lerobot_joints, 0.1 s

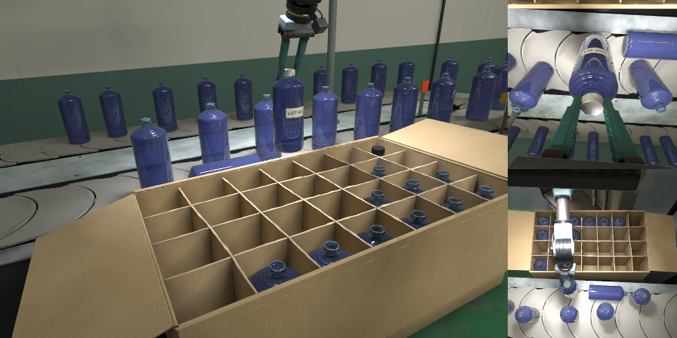R joints 56 58 26 40 -26 60 9, 713 -733 292, 28 -30 -91, 74 68 0, 32. Torso joints 769. Camera 471 110 390, 36 -85 -39, -93 -37 -5
{"j1.pos": 55.8, "j2.pos": 58.3, "j3.pos": 25.7, "j4.pos": 40.2, "j5.pos": -25.5, "j6.pos": 60.5, "j7.pos": 9.1, "grip.pos": 40, "t1.pos": 769.0}

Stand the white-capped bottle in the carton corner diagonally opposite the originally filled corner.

{"j1.pos": 55.8, "j2.pos": 52.7, "j3.pos": 26.6, "j4.pos": 45.6, "j5.pos": -24.7, "j6.pos": 61.0, "j7.pos": 9.0, "grip.pos": 34, "t1.pos": 768.9}
